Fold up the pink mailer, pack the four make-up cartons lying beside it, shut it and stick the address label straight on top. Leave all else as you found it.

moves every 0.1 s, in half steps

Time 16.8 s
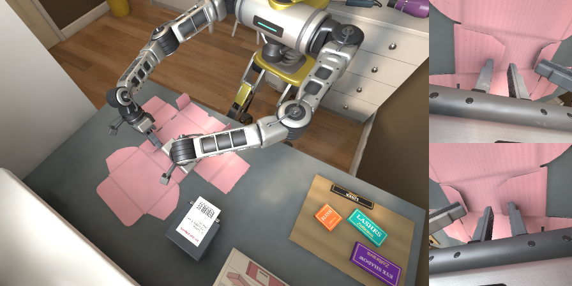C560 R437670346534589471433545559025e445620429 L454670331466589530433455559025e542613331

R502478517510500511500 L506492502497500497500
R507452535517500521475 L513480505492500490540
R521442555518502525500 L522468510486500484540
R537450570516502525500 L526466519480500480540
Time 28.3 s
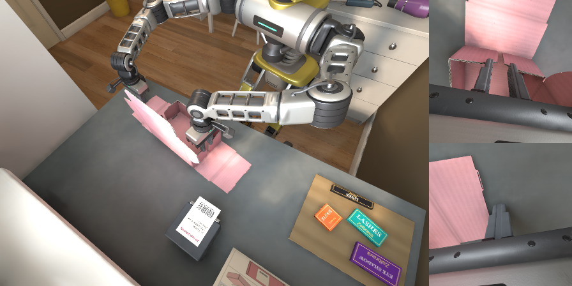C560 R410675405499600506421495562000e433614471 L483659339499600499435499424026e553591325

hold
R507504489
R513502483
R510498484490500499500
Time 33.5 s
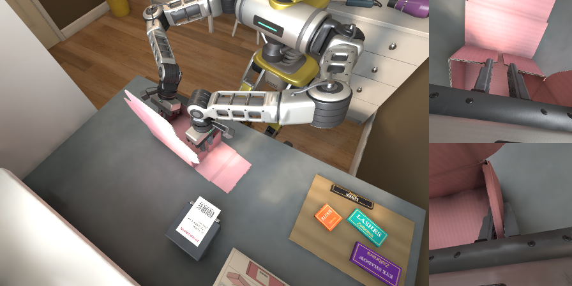C560 R437671370469588464424500565011e434617459 L483659339498600499435498424026e553591325

R494502498499500502494
R494502498499500502495
R495502497499500502495
hold
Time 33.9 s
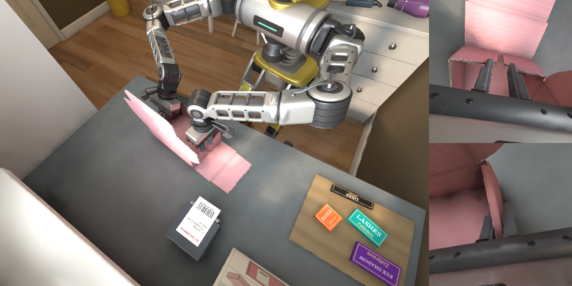C560 R436671370469588464424500565009e434617459 L483659339498600499435498424026e553591325

R497502497
hold
hold
hold
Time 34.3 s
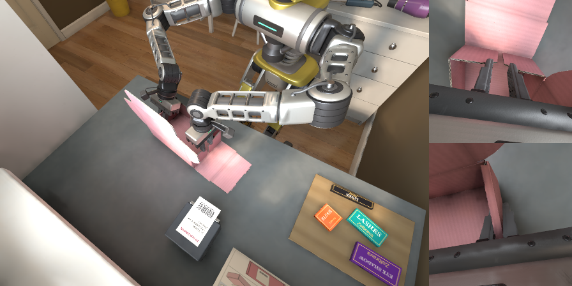C560 R436671370469588464424500565009e434617459 L483659339498600499435498424026e553591325

hold
hold
R495500497490502508509
R492498498481502516500
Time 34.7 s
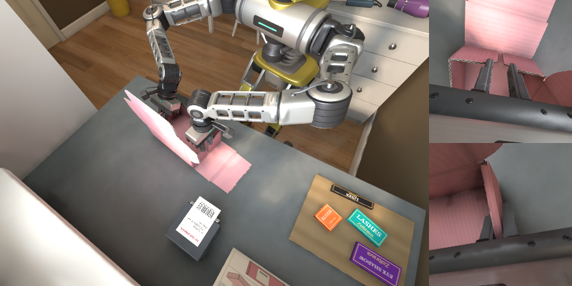C560 R436671370468588464424500565009e434617459 L483659339498600499435499424026e553591325

R492506498481500518500
R496518501486500513500
R497524503
R499526504495500505517
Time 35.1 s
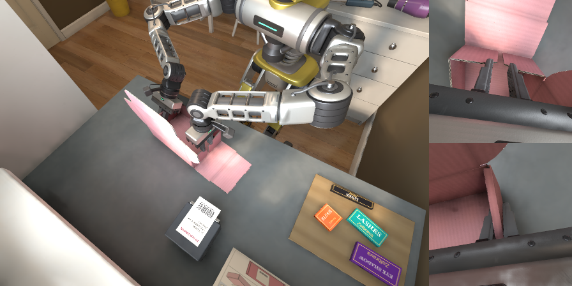C560 R435670369462581455424500565009e434618462 L483659339498600499435498424026e553591325

hold
R498526506498500506500
R496528507508500517500
R496528509516500525500
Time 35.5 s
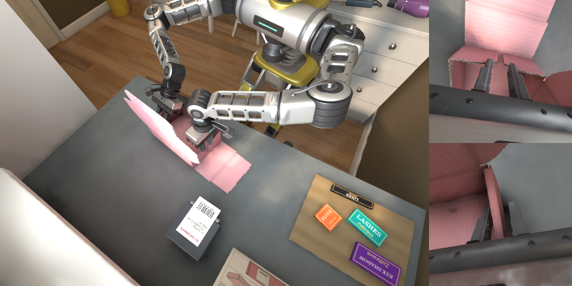C560 R435670369460580455424499565028e434618461 L483659339498600499435498424026e553591325

R496530509511502520500
R496530509506504510500
hold
hold
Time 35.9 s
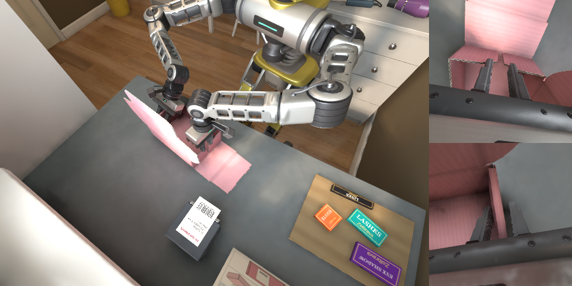C560 R435670369454579459424489564029e434618458 L483659339498600499435498424026e553591325

R498522508499504489500
R502514507496506474500
R501510504504506476500
R498506501510502484500
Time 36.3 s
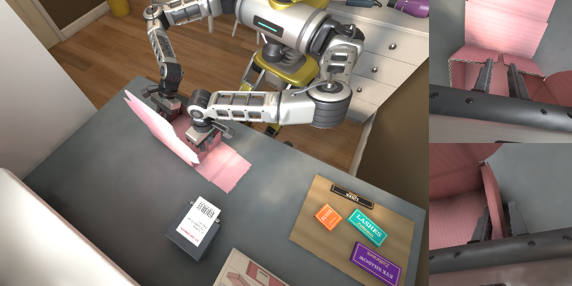C560 R436671370467586462425500566026e434618460 L483659339498600499435498424026e553591325

R499504498508500492500
hold
R498502499
hold
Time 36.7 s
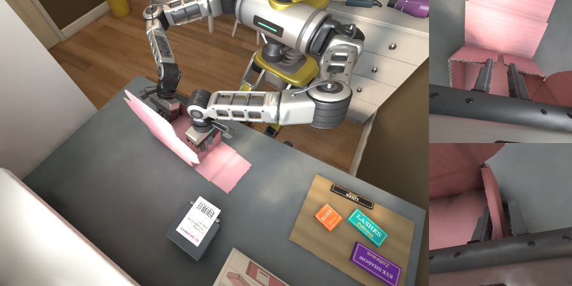C560 R436671370469588464425500566026e434617459 L483659339498600499435499424026e553591325

hold
hold
R498504499
R498506499
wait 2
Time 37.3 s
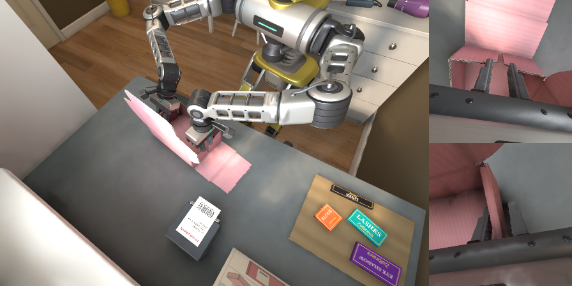C560 R436671370469588463425500566026e434617459 L483659339498600499435499424026e553591325

hold
R499498498491500510487
R499494498481500518474
R499496498484500514500
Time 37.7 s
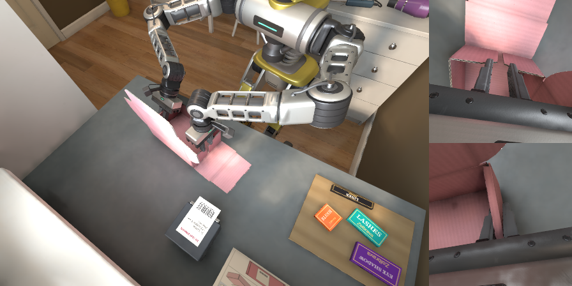C560 R436670370462582457425500566009e433618461 L483659339498600499434498425026e553591325

R497498497489500510500
hold
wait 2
R497510497
R496520499
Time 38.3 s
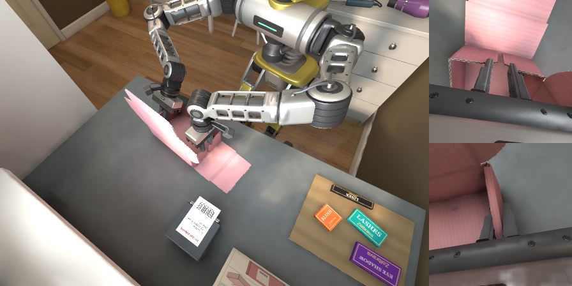C560 R436670370461581456425500566009e433618462 L483659339498600499434498425026e553591325

R496526499
R496530499495500505504
R496532499
hold
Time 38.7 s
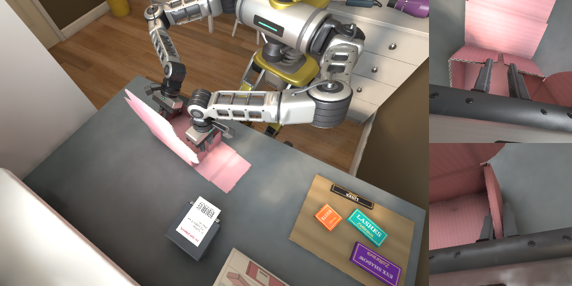C560 R436670370461581455425500566009e434619462 L483659339498600499434498425026e553591325

R494532500500498508500
R493532502503498511500
R493532502503500511500
hold
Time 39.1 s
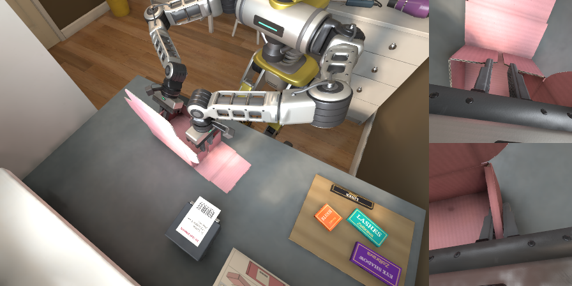C560 R436670370459580456424497565009e434619462 L483659339498600499434498424026e553591325

R493530502500500508504
hold
hold
R493530502500502506500
hold
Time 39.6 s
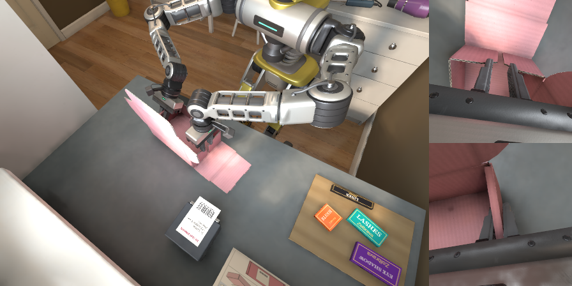C560 R436670370459580456424497565009e434619462 L483659339498600499435498424026e553591325

hold
R493530502500502506507
hold
hold
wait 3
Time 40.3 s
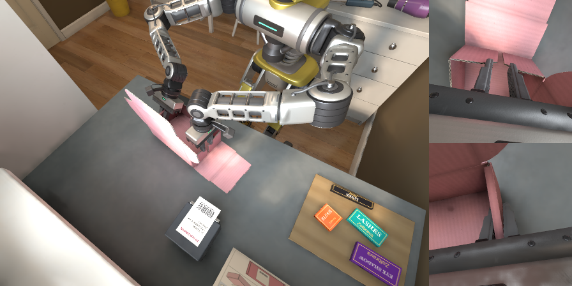C560 R436670370459580456424497565010e434619461 L483659339498600499435498424026e553591325

hold
R493530502500500506516
hold
hold
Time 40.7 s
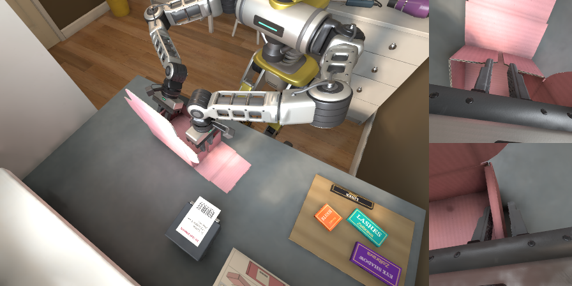C560 R436670370459580457424496565026e434619461 L483659339498600499435498424026e553591325

hold
R496528501502502509500
R493528502509500515500
R493528502508500517500
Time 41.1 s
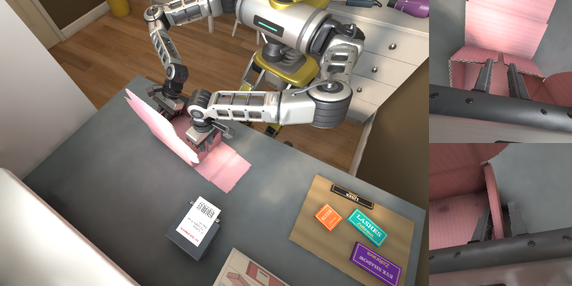C560 R435670371456580459425492565026e434618460 L483659339498600499435498424026e553591325

R496528499
hold
hold
hold
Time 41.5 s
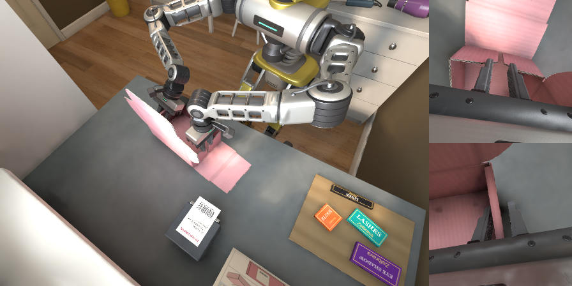C560 R435670371453579461425487565026e434618459 L483659339498600499435498424026e553591325

hold
R502524494489502493494 L510504494501502496474
R503518490482502483474 L518482486501508496500
R500516494485502488500 L534476474501536496500
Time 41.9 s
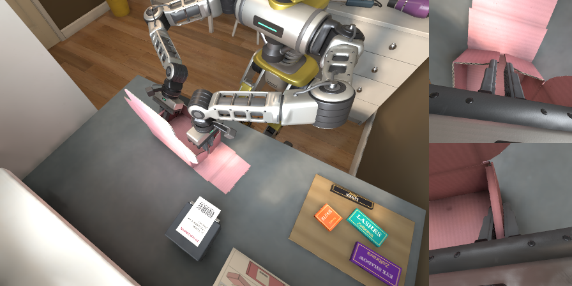C560 R436670370460580456424498565010e434619462 L485657337500600500433500426000e555590325

R497516497 L548478459501566496500
L556488451501580496500
L559494447501582496500
L559502449503584497500
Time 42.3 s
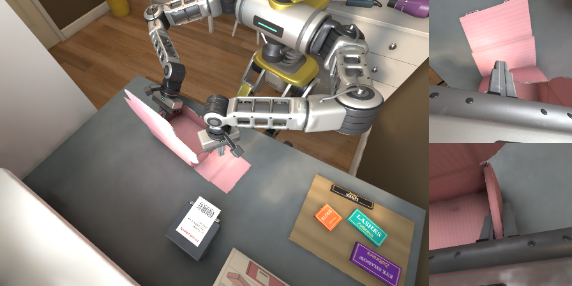C560 R436670370461581455425500566009e434619462 L495654329502600499406501465000e567590320

L558512453503584495500e553508487
L555526455502582494500e548510490
L552536458503582497500e544518491
L551546462503582495500
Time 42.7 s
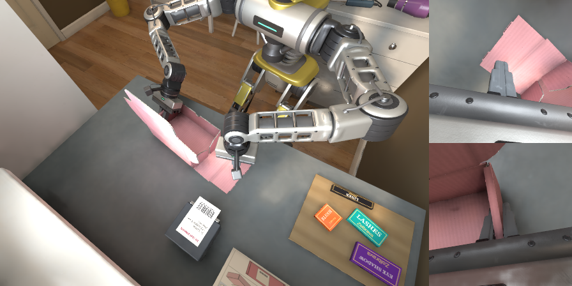C560 R436670370461581455425500566009e434619462 L510658317504600500406504534000e578593317

L546550467503578495500
L530552479503554497500
L513552489502526499500
L501550498
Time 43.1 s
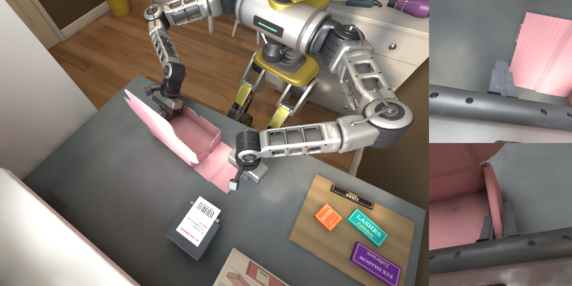C560 R436670370461581455425500566009e434619462 L517669313506600500428505569000e583598316

L495544503
L495526503
L498510499
hold
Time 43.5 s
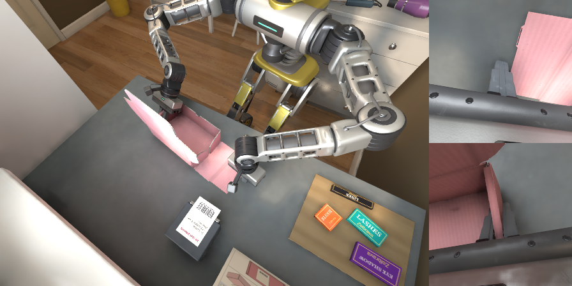C560 R436670370461581455425500566009e434619462 L516674313506600500428505569000e582601316

hold
L490504506
L483504510499500502500
L483500510497500512500
L492496506496500524500
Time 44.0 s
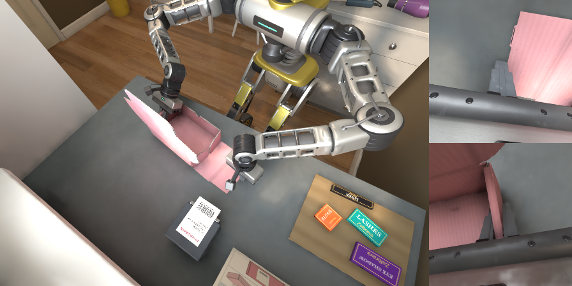C560 R436670370461581455425500566009e434619462 L514674314503600498428504569000e582601316

L496492501491500533500
L496492501486500538500
L496494501483498541500
L495496503483494541500
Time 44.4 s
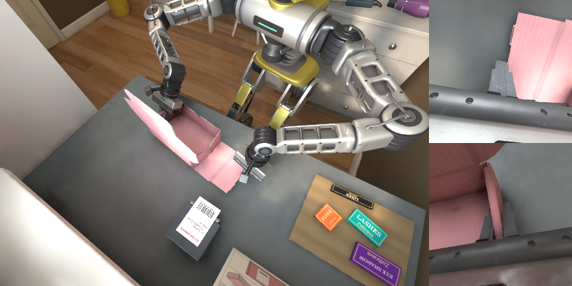C560 R436670370461581455425500566009e434619462 L514673314476596488428491569000e597602317

L495494503485488542500
L495490505487484540500
L494484509495490528500e533502509
L488476513501498511500
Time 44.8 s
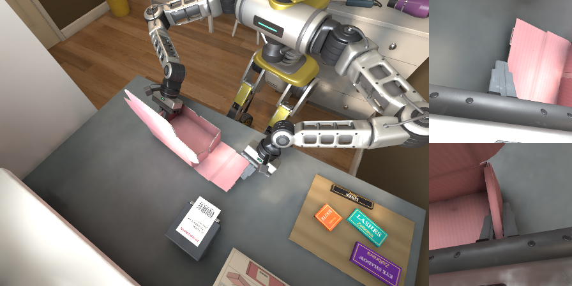C560 R436670370461580455424500566009e434619462 L514671315455586476426479564000e608605320

L480470520506502500500
L470464527509502496500
L460454533510504492500
L455448536513506489500
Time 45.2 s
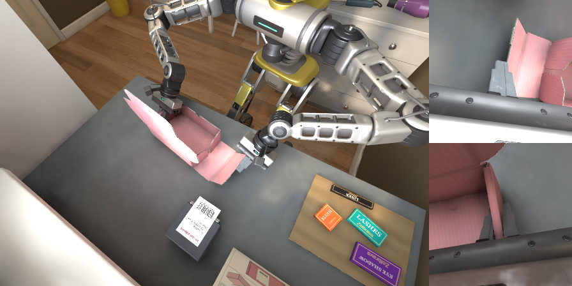C560 R435670370461580455424500566009e434619462 L509662319455587481427476563000e604601318

R499516498 L461454531516506486500
L468458527519506484512
L466460526519506484500
L464464528519506484530
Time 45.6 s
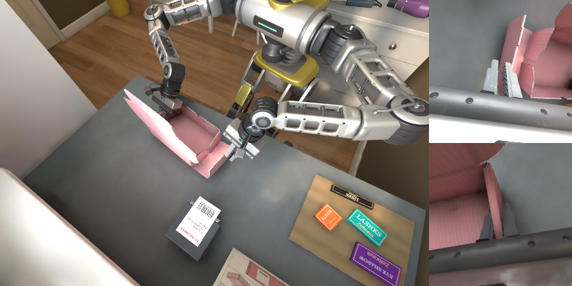C560 R435670370461580455425500566009e434619462 L502652326464593494427476564012e592595317

L458472534513504489500
L452482541505502495520e441480503
L447502544e436486506
L445520543500500500520
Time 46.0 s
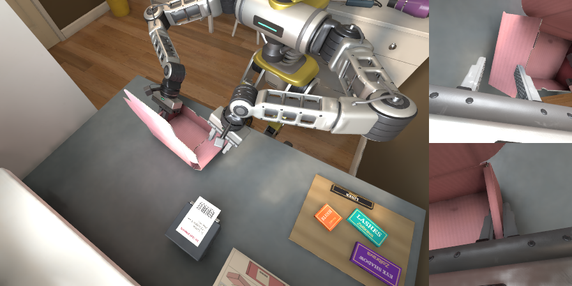C560 R435670370461580455425500566009e434619462 L492648334469595500427476564050e579592318

L452538539
L463548532498500499505
L476548519497500497500
L488538507495500495500
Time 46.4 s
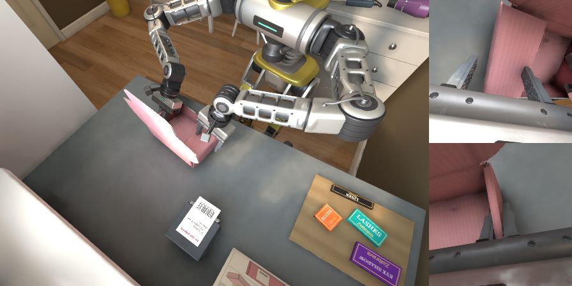C560 R435670370461580455425500566009e434619462 L484655341469595499427477564075e568595319

L490522506492500490500
L490510508489500487480
L490510506487500486500
L496518501489500487496
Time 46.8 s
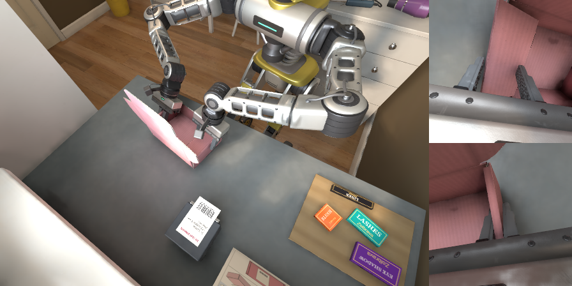C560 R435670370461580455425500566009e434619462 L482660343478597491425488565055e560594322

L499528496490500489500
L501536490489500495492
L495538480480500505500
L485536469470498513495
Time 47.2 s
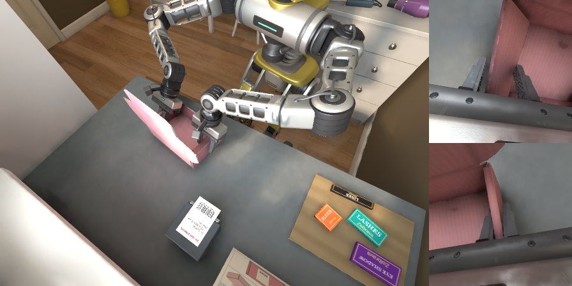C560 R435670370461580455425500566009e434619462 L481666341480596481425497566047e556595323

L474530464468498519500
L472526466472500520500
L484516475484500514500
L495506488494500507480
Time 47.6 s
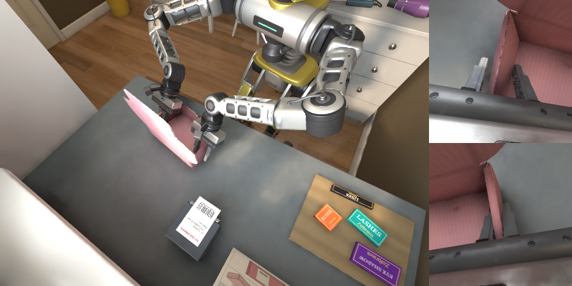C560 R435670370460580456425500566009e434619462 L477671335468588464425500566042e554597324

L503506488
L508506484498500499490
L508506484498500499490
L505506487498498501490
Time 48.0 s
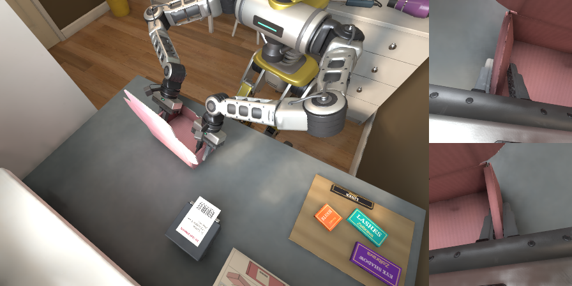C560 R435670369461580455425500566009e434619462 L477671335469588464425500566025e554597324

L503504488498498501490
L503504490498500501490
L503504490498500501490
L500504492498500501490
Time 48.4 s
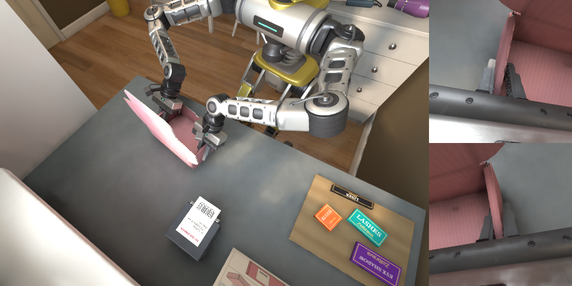C560 R435670369461580455425500566009e434619462 L478671334469588464425500566018e555597323

L500504494498498501491
L499504496498498501492
L499504496498500501493
L497504497498500499493
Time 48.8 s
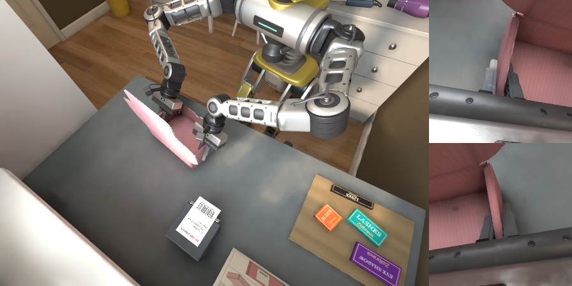C560 R435670369461580455425500566009e434619462 L478671334468588464425500566013e556597323

L497504497498500499494
L496504499499498502494
hold
hold
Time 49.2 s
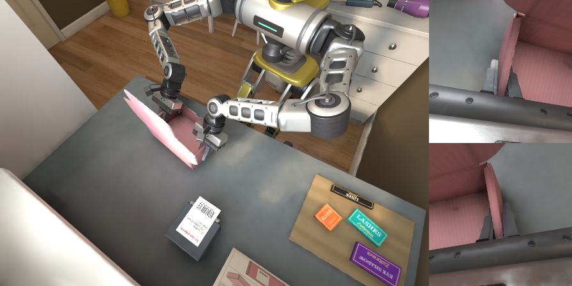C560 R435670369461580456425500567009e434619462 L478671333468588464425499566010e556597323

L496504499498500499500
hold
L496504501
hold
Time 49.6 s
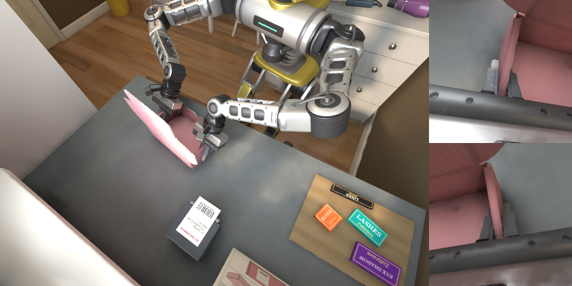C560 R435670369461580456425500567009e434619462 L478671333468588464425500566009e556597323

L496504501
hold
hold
L496504501498498501504
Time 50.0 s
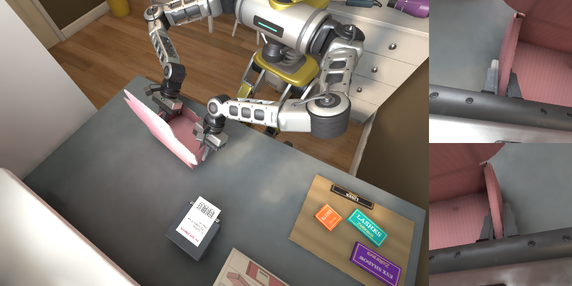C560 R435670369461580456425500567009e434619462 L478671333468588464425500566009e556597323

L496502499490498508500
L499500498481498516500e498496501
L499508498481498516500
L497516497482498514500
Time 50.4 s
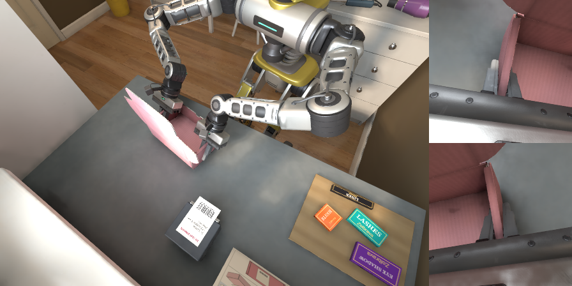C560 R436670369460579454425500566009e434619462 L478670333463583459425500566009e556596323

L499522496482500506500
L501526496483500502500
L503526497484498500500
L505524497485498500507
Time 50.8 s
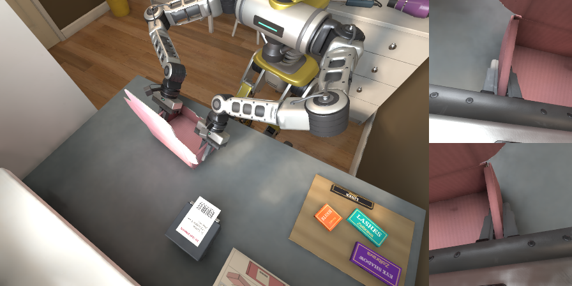C560 R435670369461580455425500566009e434619462 L478670333462581456425502567009e555596323

hold
hold
L504524499
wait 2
L504524499490496499516
